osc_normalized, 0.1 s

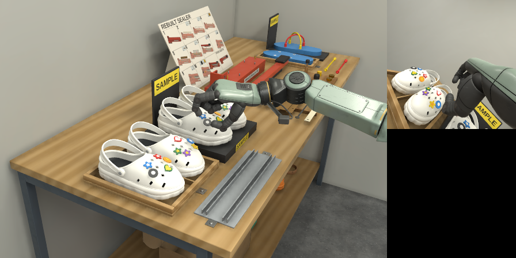R 648 138 134, 58 30 -76, 56 54 63, 20, tips 22 28 129, 22 84 131, 8 52 89, -13 48 80. Base. Camera 76 963 644, 52 -71 -47, -80 -60 2

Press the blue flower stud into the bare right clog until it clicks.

[-0.016, -0.013, 0.034, 0.054, 0.003, -0.099, 0.64, 0.000, 0.000, 0.000, 0.000, 0.000, 0.000, 0.000, 0.000, 0.000, 0.000, 0.000, 0.000, 0.000, 0.000, 0.000]
